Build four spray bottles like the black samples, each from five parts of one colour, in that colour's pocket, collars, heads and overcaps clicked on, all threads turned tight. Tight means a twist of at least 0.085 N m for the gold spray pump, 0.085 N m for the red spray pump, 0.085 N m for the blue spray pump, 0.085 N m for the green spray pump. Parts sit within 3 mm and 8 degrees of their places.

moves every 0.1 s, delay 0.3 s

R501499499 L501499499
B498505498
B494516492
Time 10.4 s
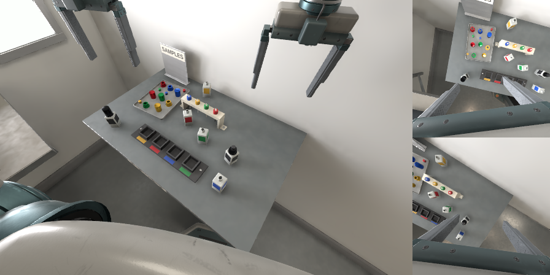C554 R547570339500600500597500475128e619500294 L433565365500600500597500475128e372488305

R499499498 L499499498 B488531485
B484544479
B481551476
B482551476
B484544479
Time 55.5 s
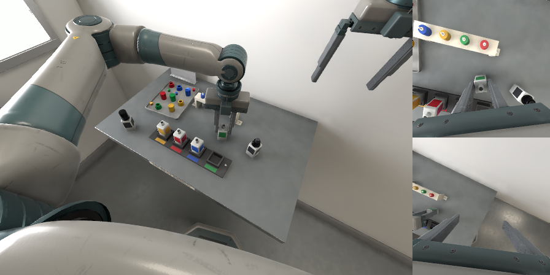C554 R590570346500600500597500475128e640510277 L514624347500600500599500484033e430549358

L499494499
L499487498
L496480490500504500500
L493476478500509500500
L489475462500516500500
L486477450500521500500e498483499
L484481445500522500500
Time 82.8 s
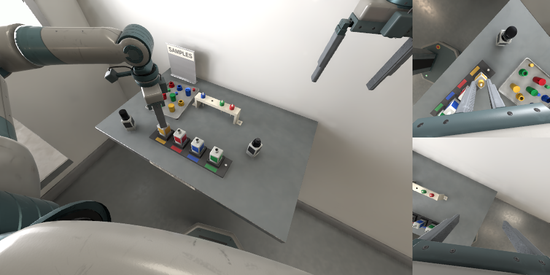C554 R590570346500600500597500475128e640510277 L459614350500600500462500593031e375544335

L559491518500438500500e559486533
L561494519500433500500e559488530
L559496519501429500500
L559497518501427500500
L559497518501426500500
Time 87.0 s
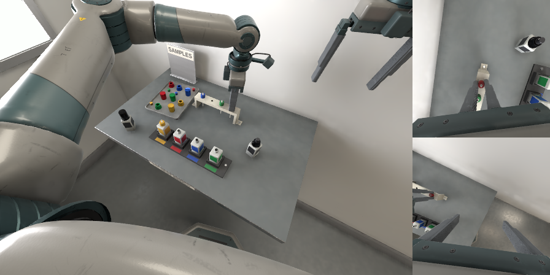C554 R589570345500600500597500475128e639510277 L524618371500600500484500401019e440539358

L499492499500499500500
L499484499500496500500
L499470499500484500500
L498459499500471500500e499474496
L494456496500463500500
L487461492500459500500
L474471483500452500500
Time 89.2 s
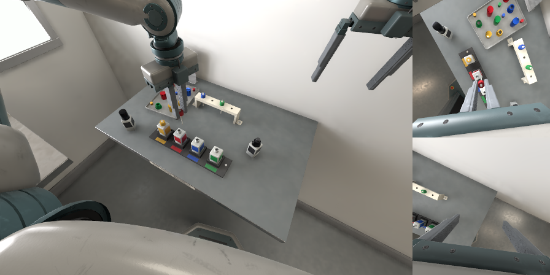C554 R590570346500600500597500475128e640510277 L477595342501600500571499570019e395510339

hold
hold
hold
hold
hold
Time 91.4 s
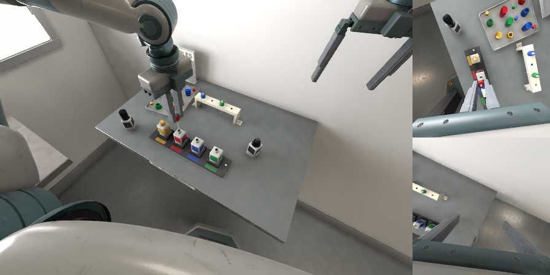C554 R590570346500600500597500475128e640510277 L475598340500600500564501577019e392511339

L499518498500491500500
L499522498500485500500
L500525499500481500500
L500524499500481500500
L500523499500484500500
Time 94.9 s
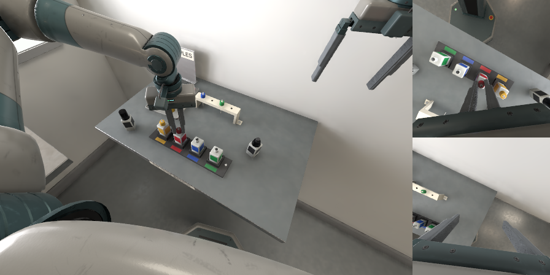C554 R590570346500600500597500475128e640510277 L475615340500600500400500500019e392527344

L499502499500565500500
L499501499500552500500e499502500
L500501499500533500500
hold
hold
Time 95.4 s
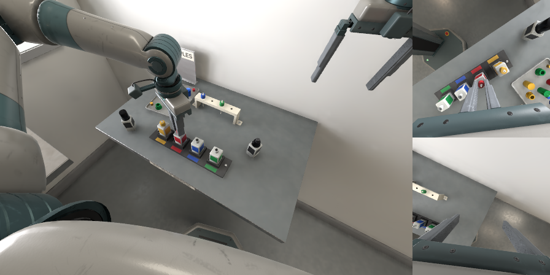C554 R590570346500600500597500475128e640510277 L475616340500600500450500587019e392529344

hold
hold
L499501499500500500512
hold
hold
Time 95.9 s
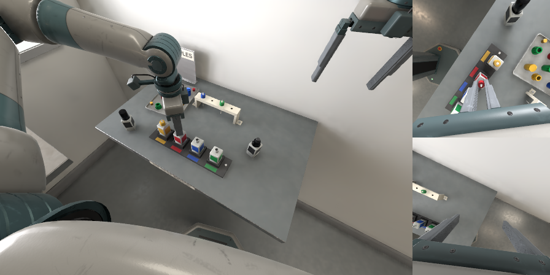C554 R590570346500600500597500475128e640510277 L475615340500600500476500597019e392528344

hold
L500499499500498500500
L500499499500485500500
L500499499500468500500
L500499499500450500500
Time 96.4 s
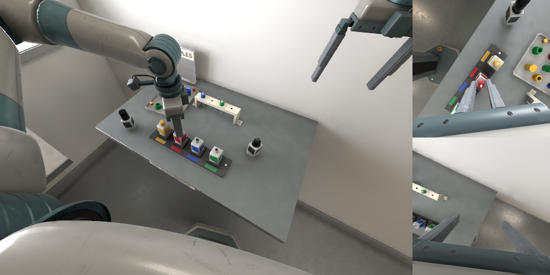C554 R590570346500600500597500475128e640510277 L474616340500600500476500597031e392528344

L500499499500438500500e500496500
L500499499500431500500
L500499499500428500500
L500499499501427500500e501496500
L500499499501427500500
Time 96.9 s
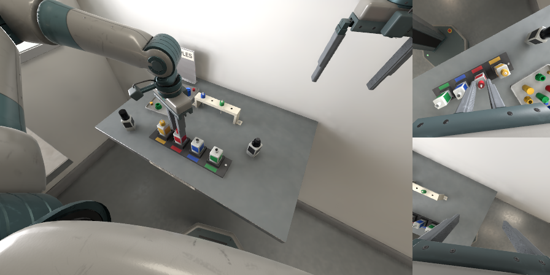C554 R590570346500600500597500475128e640510277 L474616340500600500428500570031e392528344

L500499499500427500500
L501499499500427500500e502497501
L500499499500427500500
L500500499500427500500e504496501
L500500499500427500500
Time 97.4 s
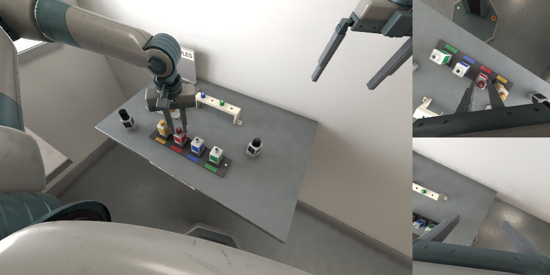C554 R590570346500600500597500475128e640509277 L475615340500600500403500475031e392527344

L500499500500427500500e502495500
L500499500500427500500
L500499500500427500500
L500499499500427500500e502496500
L499499499500427500500
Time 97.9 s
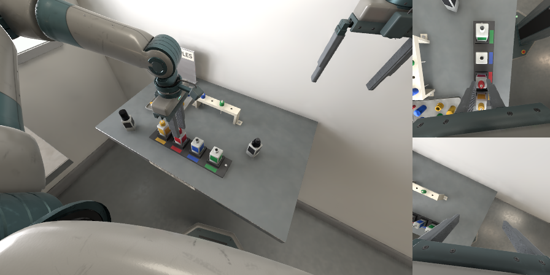C554 R590570346500600500597500475128e640510277 L475616340500600500472500404031e393525344

L499499499500427500500
L499499499500427500500e502496500
L499499499500427500500
L500499499500427500500
L500499499500427500500e502495500
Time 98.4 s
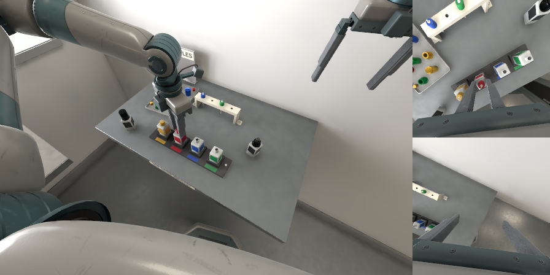C554 R590570346500600500597500475128e640509277 L475615340500600500568500427031e393523344

L500499499500429500500
L499499499500438500500
L499499499500451499469
L499499499500469499500
hold
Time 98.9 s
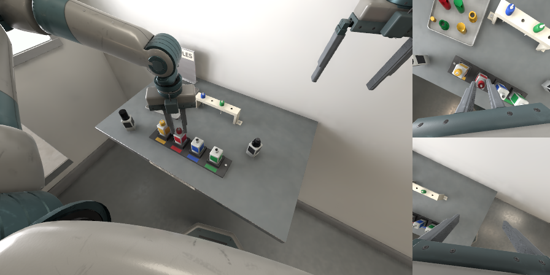C554 R590570346500600500597500475128e640510277 L475615340500600500598500520031e394521343

hold
L500499499500501500500
L500499499500516500500e504499501
L500499499501532500500
L500500499501551500500
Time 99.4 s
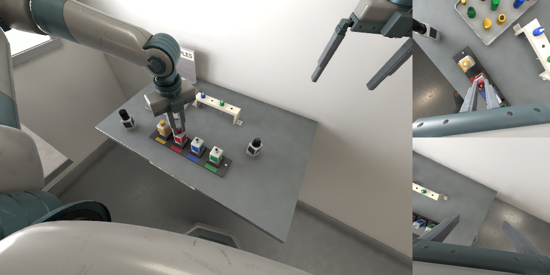C554 R590570346500600500597500475128e640510277 L474615340500600500585500553019e393521343

L500500499501563500500e501503501
L500500499500570500500
L500500499500573500500
L500500499500574500500e502506502
L500500499500574500500
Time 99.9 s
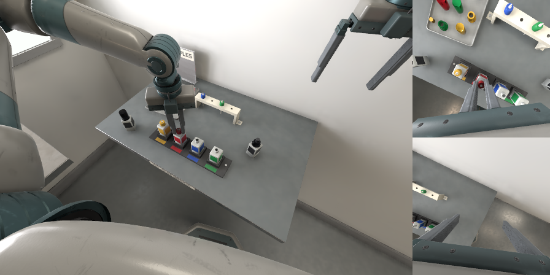C554 R590570346500600500597500475128e640510277 L475615340500600500600500499019e394522343

L500500499501574500500
L500500499501574500500e502506502
L500500499501574500500
L500500499500574500500
L500500499500574500500e501504501
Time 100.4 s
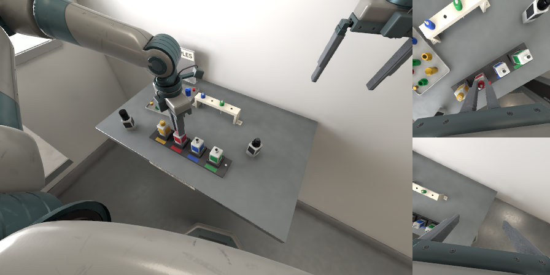C554 R590570346500600500597500475128e640510277 L475616340500600500549500413019e393524344

L499500499500574500500
L499500499501574500500
L499500499501574500500e500504501
L499500499501575500500
L499500499501575500500
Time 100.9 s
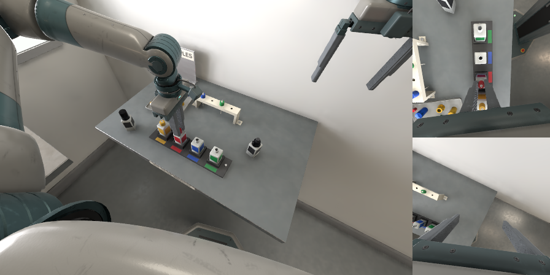C554 R590570346500600500597500475128e640510277 L475615340500600499450500414019e393525344

L499500499501574500500e501504501
L499500500500574500500
L500500500500574500500
L500500500500574500500e501503501
L500500500501574500500
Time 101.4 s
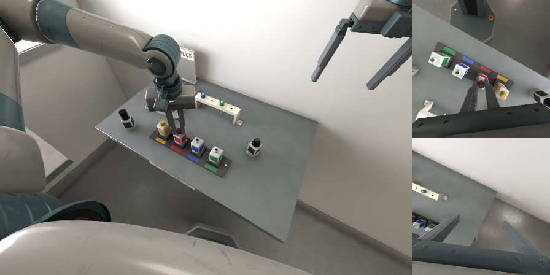C554 R590570346500600500597500475128e640510277 L475616340500600500400500501019e392527344

L500500500501572500500
L500500500501563500500
L500500500500551500500e500502501
L500500499500532500500
hold
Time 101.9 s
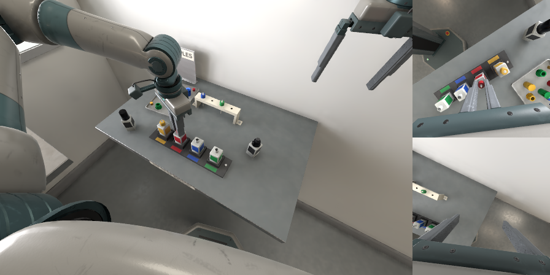C554 R590570346500600500597500475128e640510277 L475616340500600500450500586019e392528344

hold
hold
hold
L500500499500500499512
hold
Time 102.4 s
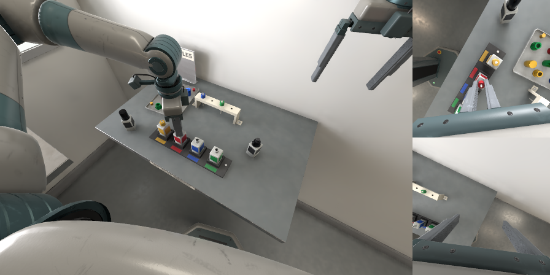C554 R590570346500600500597500475128e640510277 L475616340500600500484500599019e392529344

hold
L499499499
L499499499500498500500
L499499499500484500500
L500499499500467500500
L500499499500449500500e504499501
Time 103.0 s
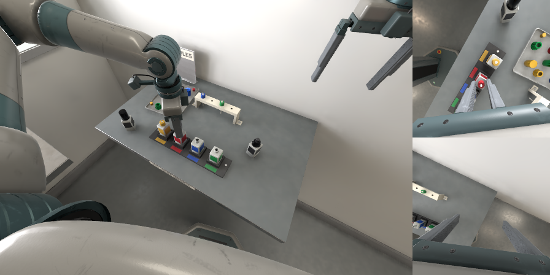C554 R590570346500600500597500475128e640510277 L475616340500600500484500599031e392529344

L500499499500437500500
L500499499500431500500e503495500
L500499499500428500500
L500499499500427500500
L501499499500427500500e503497501
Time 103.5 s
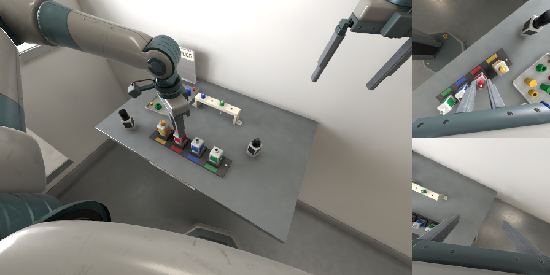C554 R590570346500600500597500475128e640510277 L474616340500600500441500581031e392529344

L500499499500426500500
L500499499500425500500
L500499499500424500500e503495500
L500500499500424500500
L500499499500424500500
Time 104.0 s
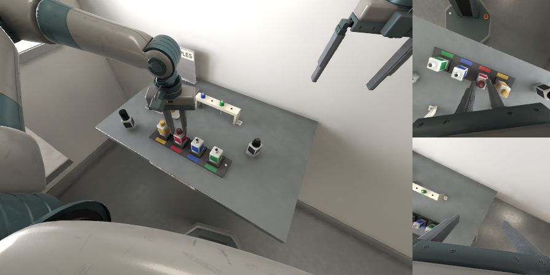C554 R590570346500600500597500475128e640510277 L475616340500600500400500491031e392527344

L500499499500424500500e504498501
L500499500500432500500
L500499500500443500469
L500499499500462500500e501496500
L499499499500479500500
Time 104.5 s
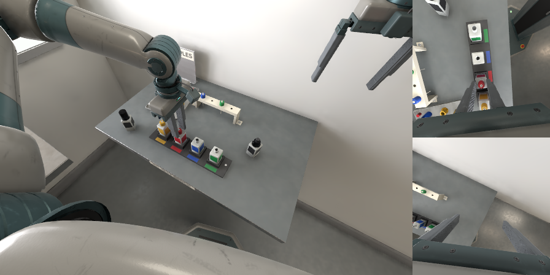C554 R590570346500600500597500475128e640510277 L475616340500600500460500408031e393526344

hold
hold
L500499499500512500500
L500500499500528500500
L500500499500548500500
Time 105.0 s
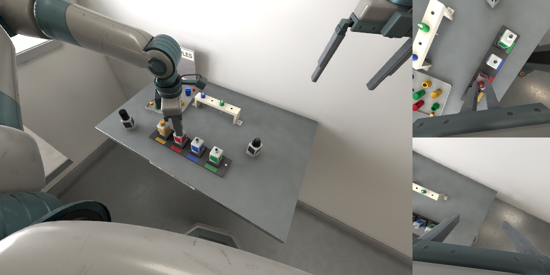C554 R590570346500600500597500475128e640510277 L475616340500600500513500401019e393524344

L499500499500562500500e500504501
L499500499500571500500
L499499499500575500500
L499499499501576500500e502505501
L499499499501576500500
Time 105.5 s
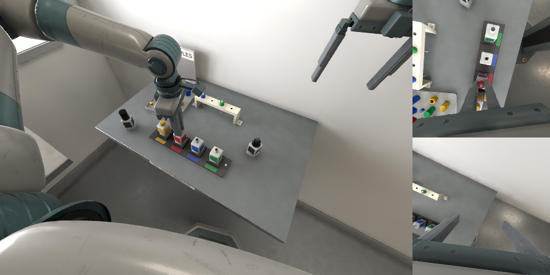C554 R590570346500600500597500475128e640510277 L475616340500600500471500404019e393526344

L499500499501575500500
L499500499501574500500e502504501
L499500499501574500500
L500499499501573500500
L500499499500573501500e502502502
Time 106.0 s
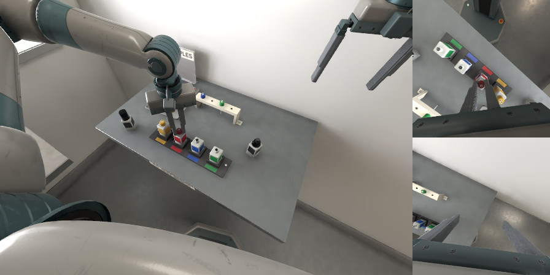C554 R590570346500600500597500475128e640510277 L475616340501600500402500479019e392527344

L500499499500573501500
L500499499500569500500
L499499499500560500500e499502500
L499499499500544500500
L499499499500526500500
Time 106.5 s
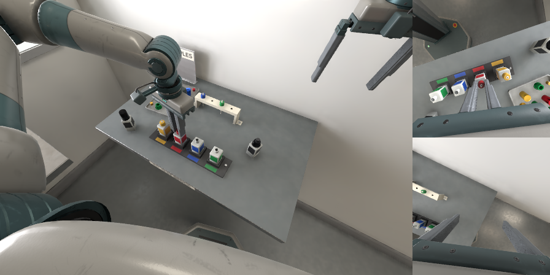C554 R590570346500600500597500475128e640510277 L475616340500600500431500573019e392528344

hold
hold
hold
hold
L500500499500501500512
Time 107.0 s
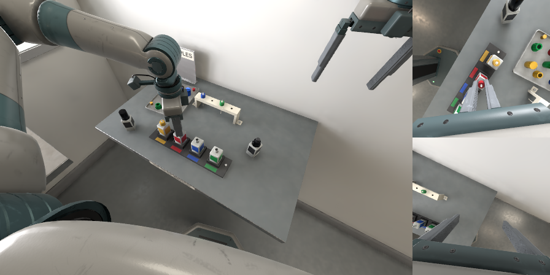C554 R590570346500600500597500475128e640510277 L474616340500600500483500599019e392529344

hold
hold
hold
L500496499
L500490499
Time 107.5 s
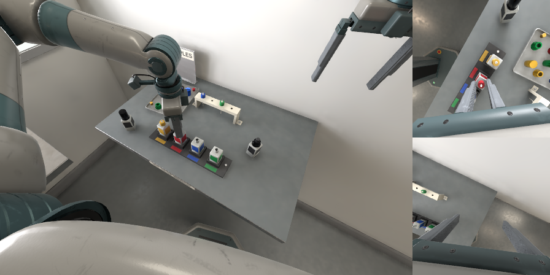C554 R590570346500600500597500475128e640509277 L475616340500600500484500599031e392529344

L500483501501497500500
L502477506501491500500
L506475515500479500503
L512479527500462500500e512486503
L516485538500447500500e518488506
L519491543500437500500e522490508
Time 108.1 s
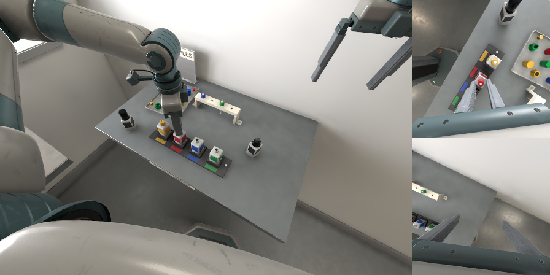C554 R590570346500600500597500475128e640510277 L475612340500600500481500598031e392527344

L519494544500432500500e524493509
L518496543501430500500e525493509
L518496542501429500500e526493509
L517497542501429500500e526495509
L518497542501429500500e528495509
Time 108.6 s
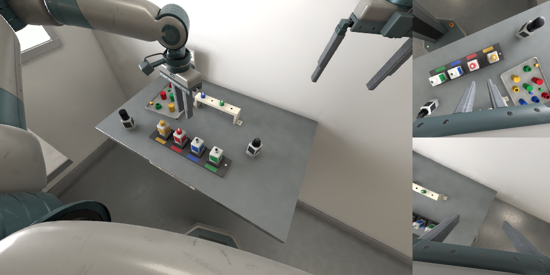C554 R590570346500600500597500475128e640510277 L481606355500600499422500563034e398522345

L518498543501429500500e530495509
L518500544501431500500e532496509
L519501544501433500500e534498509
L517505540501441500500e533501509
L513509532501453500500
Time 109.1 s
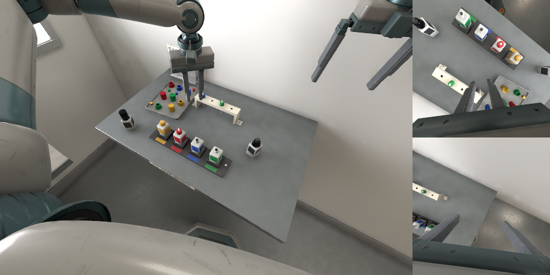C554 R590570346500600500597500475128e640510277 L488606372500600499405500468034e409519349

L508511521501467500500
L504511510501481500500
L502508503
L500505500
hold
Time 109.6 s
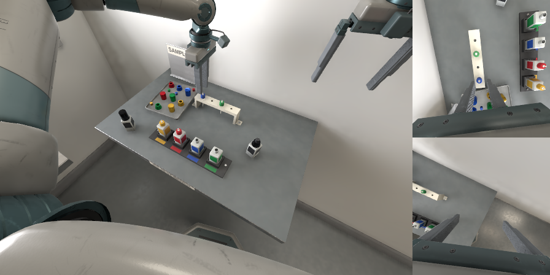C554 R590570345500600500597500475128e639510277 L494608388500600499456499410034e420519352

hold
hold
hold
L499501499
L499505499
L499510499
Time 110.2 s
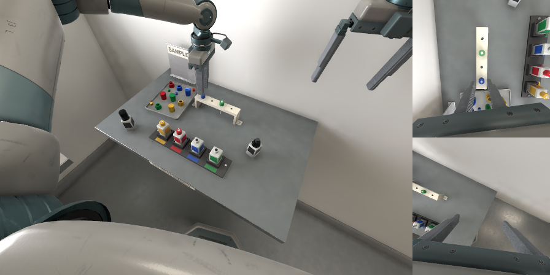C554 R590570345500600500597500475128e640510277 L495611389500600500463500407034e421521352

L499514499
L499515498
L499513498
L499509499
L499505499
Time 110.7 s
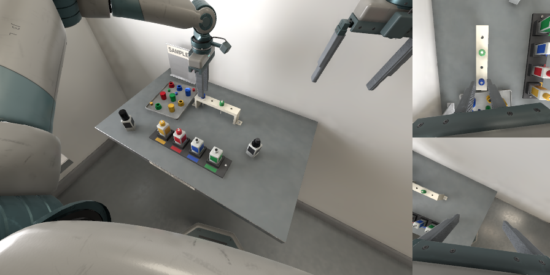C554 R590570345500600500597500475128e640510277 L495614389500600500463500407034e421522353

L500503499
L500501499500499500466
Le504499500
hold
hold
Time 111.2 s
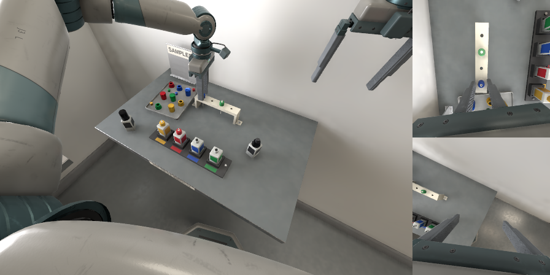C554 R590570345500600500597500475128e640510277 L495618389500600500463500407033e421525353

L499498499
L499492499500499500500
L499484499500496500500
L499469499500484500500
L499458498500471500500e500476493
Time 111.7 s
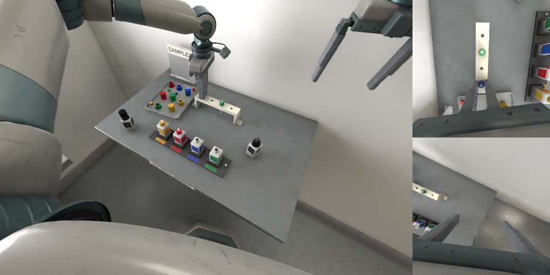C554 R590570345500600500597500475128e640509277 L495617389500600500463500407019e422524353

L499456493500462500500e500471491
L499461484500458500500e499466488
L498472470500452500500e498464486
L497480459500446500500e496463484
L496486451500441500500e495465483
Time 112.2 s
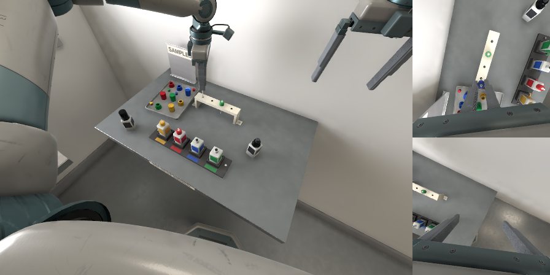C554 R590570345500600500597500475128e640510277 L495604388500600500494500400019e421517351

L495489448499439500500e496467482
L495491447499438500500e498467481
L495493447499437499500e501466480
L496494446499436499500e505464478
L496494445499435499500e508462476
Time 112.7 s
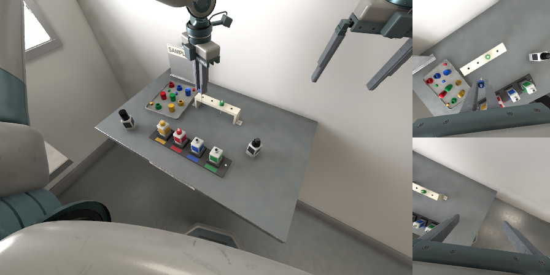C554 R590570345500600500597500475128e640510277 L494597371500600501566501425019e419501344

L495494443499435500500e512460473
L495494441499436500500e516458470
L495496438499438500500e521457467
L495501445499447500500e519468474
L496506456499459500500e513483487
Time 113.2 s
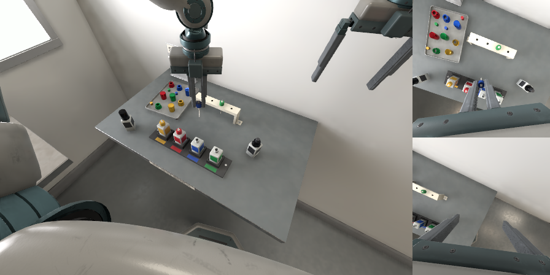C554 R590570346500600500597500475128e640509277 L492595349500600501600500506019e420485334

L497509473499474500500e506499501
L498510487499486499500e500508509
L499508495e498509510
L499504498e498507507
Le499504504
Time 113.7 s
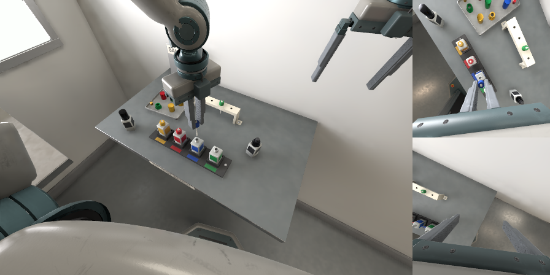C554 R590570346500600500597500475128e639510278 L491596331500600500578500563019e427473325

hold
hold
hold
hold
hold
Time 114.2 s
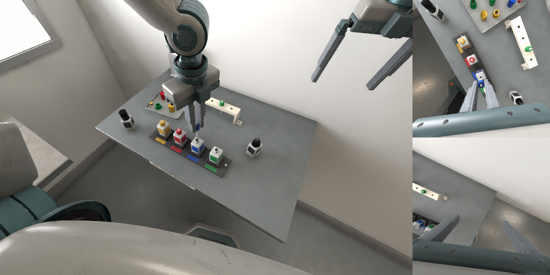C554 R590570346500600500597500475128e640510277 L491598330500600500576500565019e426475327

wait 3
L499501499e499505504
L498502498e497509507
L498504498e495512510
L498506499500499500500e496514512
L499511499500493500500e498517515
L500516499500486500500e501519517
L500522499501477500500e509516515
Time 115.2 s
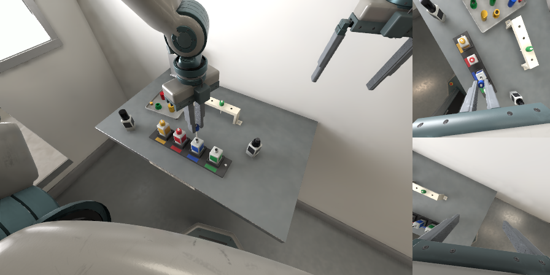C554 R590570346500600500597500475128e639510277 L490599330500600500576500565019e425476328

L500525499501470500500e517510511
L500525499501470500500e521505508
L500523498500475500500e520504507
L499518499500484499500e515505506
L499514499
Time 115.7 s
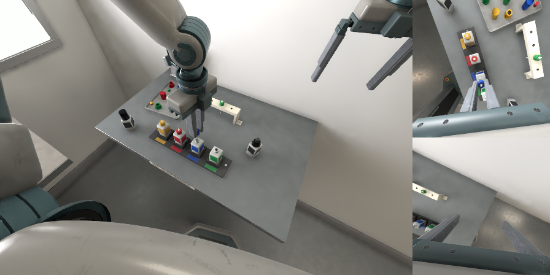C554 R590570346500600500597500475128e640510277 L491606330500600500560500580019e427482333

L499511499
L499508499500502500500
L499505499500516500500e495514510
L499502499500533500500e475533520
L499501498500552500500e459553529
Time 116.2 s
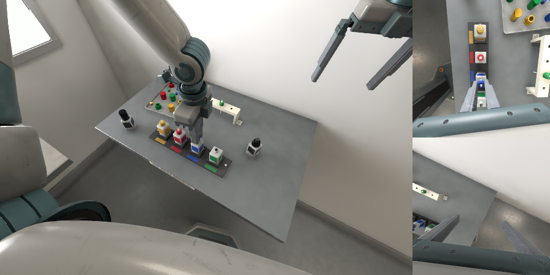C554 R590570346500600500597500475128e640510277 L491613330500600500540500592019e433483335

L499501499500564500500
L498501500500571500500
L499501500500574500500
L499500499500576500500
L499500499500576500500e492516507
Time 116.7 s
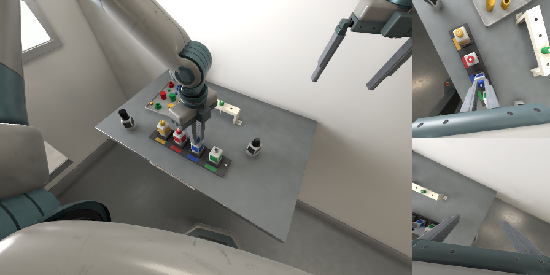C554 R590570346500600500597500475128e640510277 L491614330500600500577500563019e425495342

L499500499500576500500
L499500499500576500500
L499500499500575500500e495513505
L499500499500575500500
L500500499500575500500e496511504
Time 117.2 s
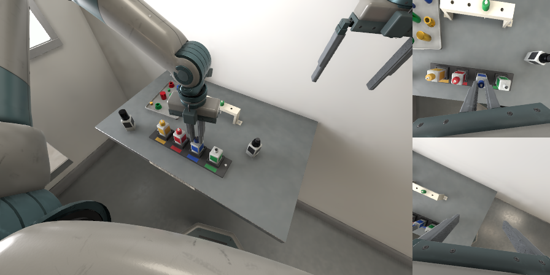C554 R590570346500600500597500475128e640510277 L490615330500600500593500464019e420503345

L500500499501575500500
L500500500501576500500e497510503
L500500500500576500500
L500500500500576500500e497510503
L500500500500575500500
